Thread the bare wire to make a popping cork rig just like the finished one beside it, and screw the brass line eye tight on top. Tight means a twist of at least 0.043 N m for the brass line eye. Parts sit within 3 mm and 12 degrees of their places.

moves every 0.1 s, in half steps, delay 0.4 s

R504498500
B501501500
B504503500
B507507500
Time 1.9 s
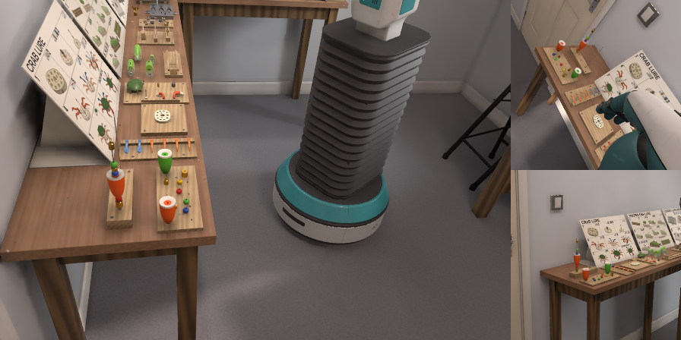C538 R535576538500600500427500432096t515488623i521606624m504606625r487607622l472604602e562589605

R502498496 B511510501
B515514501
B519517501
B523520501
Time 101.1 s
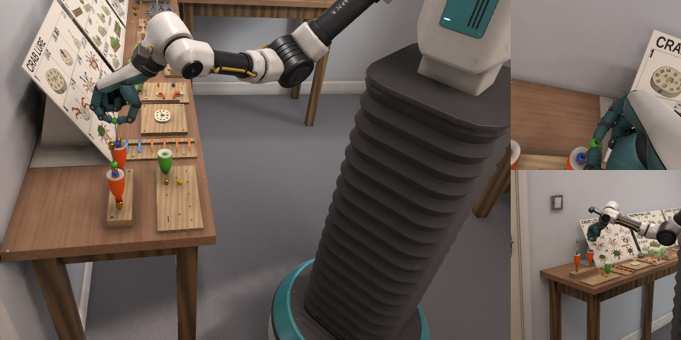C538 R441629445496597475401500517002t518533606i518557608m507543568r490541561l479540555e535606492

R502494502
hold
hold
R504496500
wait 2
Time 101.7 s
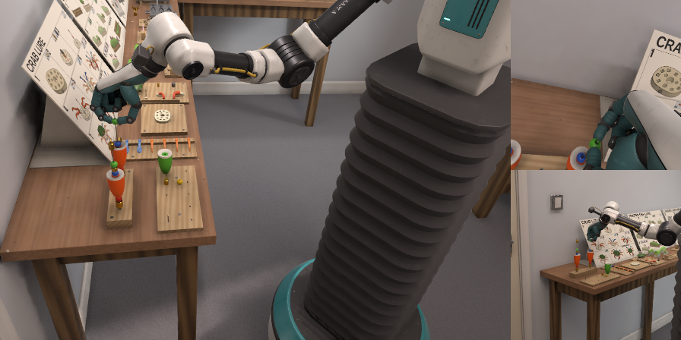C538 R441628445496597475401500517002t518533606i518557608m507543568r490541561l479540555e535605492

hold
hold
R502510498
R502522498
R502532498
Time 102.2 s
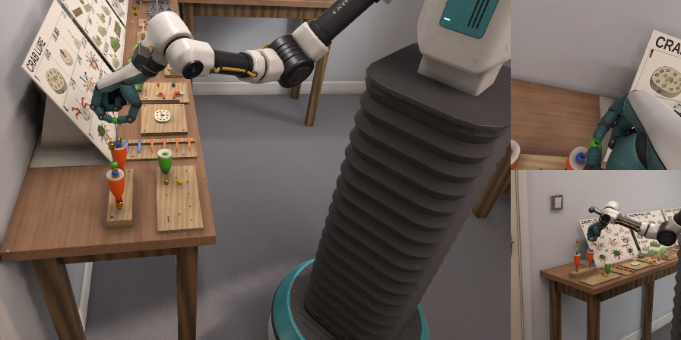C538 R441628445496597475401500517002t518533606i518557608m507543568r490541561l479540555e535605492

R502530498
R502526498
R504518498
hold
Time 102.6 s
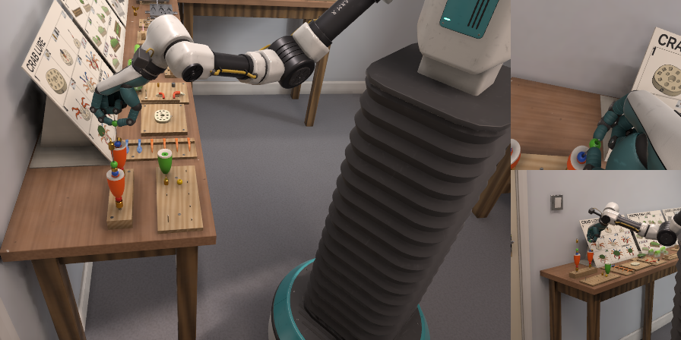C538 R441631445496597475401500517002t518533606i518557608m507543568r490541561l479540555e536606492

R504500500
hold
R502496500
hold
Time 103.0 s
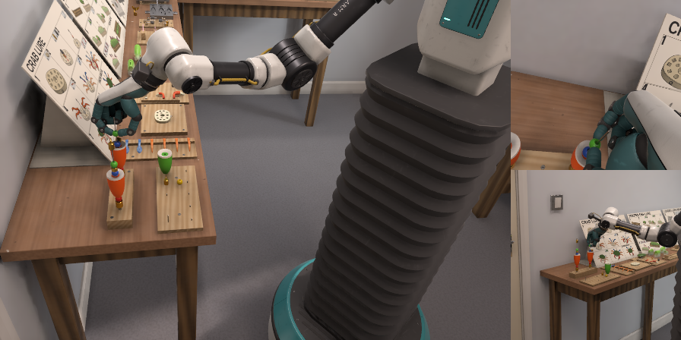C538 R441637445496597475401500517002t518533606i518557608m507543568r490541561l479540555e537607491

Rt500501500i501498499
Rt500501500i500499500
Rt500498500i500502500
Rt500495500i499504500
Rt500493500i499509499m500500502r500500501l500500501
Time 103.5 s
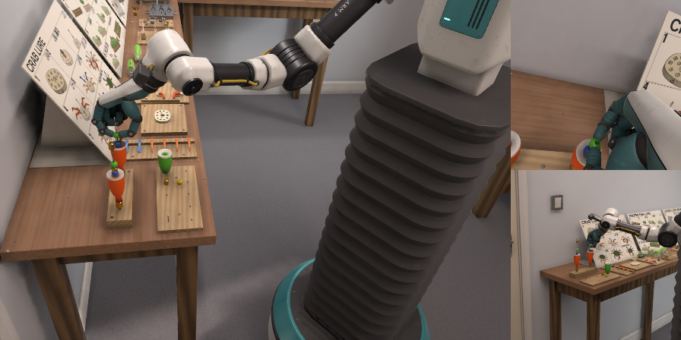C538 R441637445496597475401500517002t518533606i518557608m507543568r490541561l479540555e537607491

Rt500494501m500500504r500500502l500499502
Rt500499500i500504500m500500505r500499503l500499504
Ri500501500m500500504r500499503l501499503
R506494508l500500502
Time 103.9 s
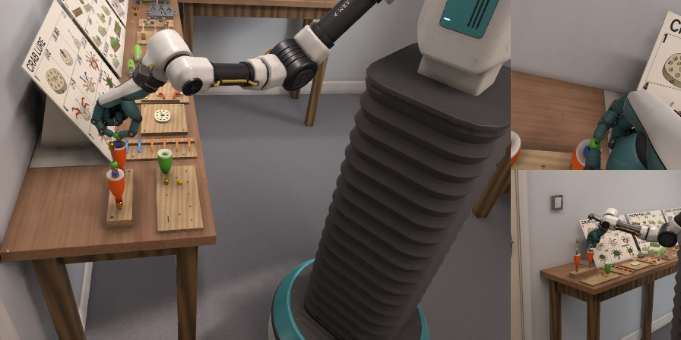C538 R441637445496597475401500517009t518529607i518562608m507543568r490541561l479540555e537607491

R511488527r500500502l500500501
R528484541m500500501
R554486551
R566492539504494502500i500499500
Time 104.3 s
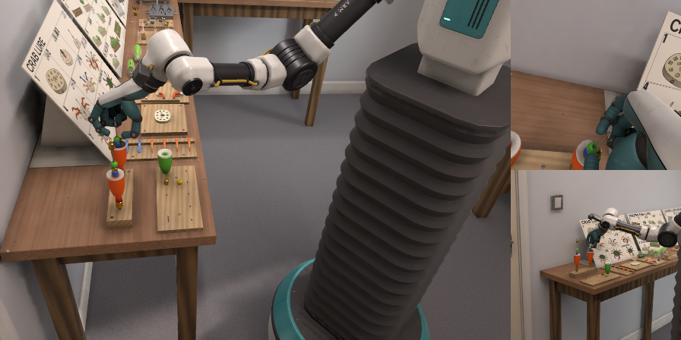C538 R441637445496597475401500517013t518527607i518567608m507543573r491540564l479539558e537607492

R559498519512482505500
R544502500520472509500
R536508492524470509500
R533514489524470509500
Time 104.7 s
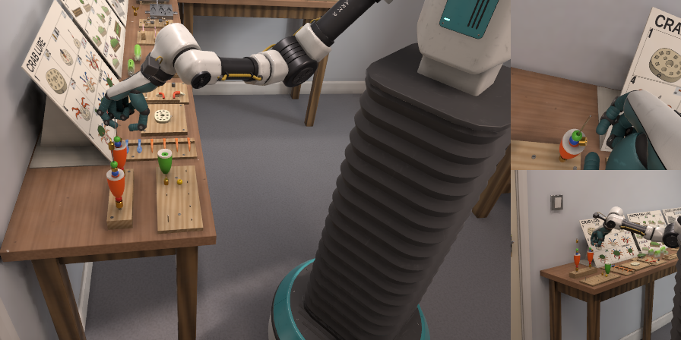C538 R449635454495597475401499516012t518528607i517567608m507543574r491540565l478539559e541610505

R531520487524468509500
R529522485524468509500
R527524483524468509500
R525524483522470509500
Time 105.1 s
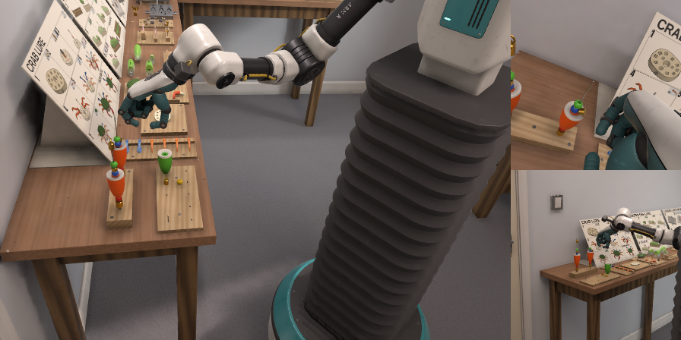C538 R457637454493599489400492496012t518528607i517566608m507543574r491540565l478539559e547613507

R521526483522470509500
R515526483524468509500
R513528485524468509500
R513530485522468509500
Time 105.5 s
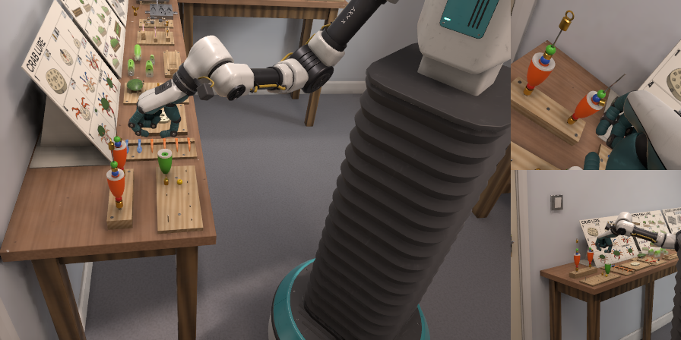C538 R461642451488599502404489474012t518528607i517566608m507543574r491540565l478539559e553616504

R511532488522470511500
R510532490524470511500
R510532494524468509500
R510532496522468509500
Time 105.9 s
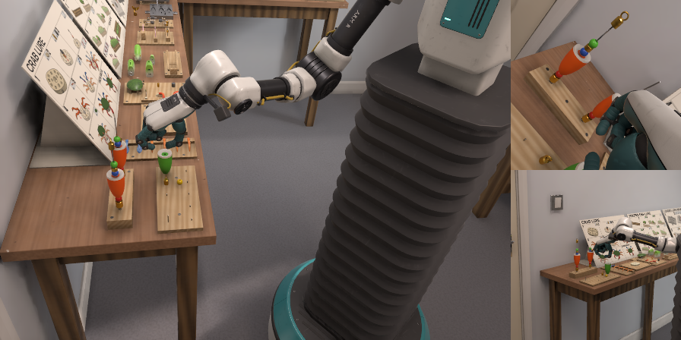C538 R463647449481597513412489455012t518528607i517566608m507543574r491540565l478539559e557618500

R506534498522470509500
R506532498522470509500
R504530496520472509500
R504522496514480507500
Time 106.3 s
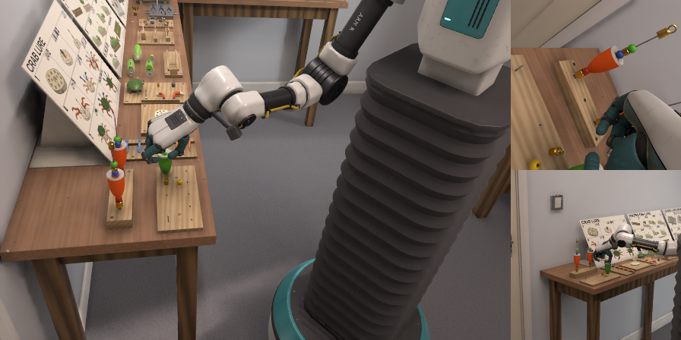C538 R464654448471593523424492435012t518528607i517566608m507543574r491540565l478539559e561620499

hold
hold
R502496500500500500500
hold
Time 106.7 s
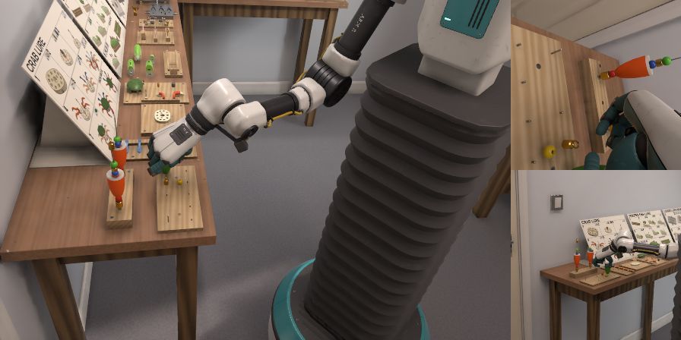C538 R465661447460587529439499421012t518528607i517566608m507543574r491540565l478539559e563621498

R502498500
R502502502502500500500
R502504504
R502506502
R502508502
R502508500
